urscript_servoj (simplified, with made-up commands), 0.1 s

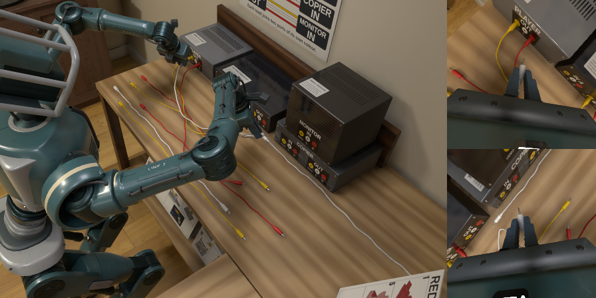R joints 112 30 -110 86 80 -84 95, 591 -212 115, 38 -31 -87, -65 -76 -1, 11. L joints 112 36 -112 87 -102 76 -98, 609 244 111, 45 24 -86, 50 -87 2, 11. Torso joints 256. Base. Camera -39 -844 993, 42 53 -73, 80 -60 2
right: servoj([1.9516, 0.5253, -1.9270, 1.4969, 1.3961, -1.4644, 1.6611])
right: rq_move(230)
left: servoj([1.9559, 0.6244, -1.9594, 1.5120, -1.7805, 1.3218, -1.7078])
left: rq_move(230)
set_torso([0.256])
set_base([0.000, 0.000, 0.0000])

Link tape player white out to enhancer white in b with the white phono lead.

right: servoj([1.9107, 0.4001, -1.8951, 1.4375, 1.3905, -1.4011, 1.5695])
right: rq_move(255)
left: servoj([1.9284, 0.7304, -1.9575, 1.5086, -1.7817, 1.1825, -2.0004])
left: rq_move(255)
set_torso([0.257])
set_base([0.000, 0.000, -0.0001])
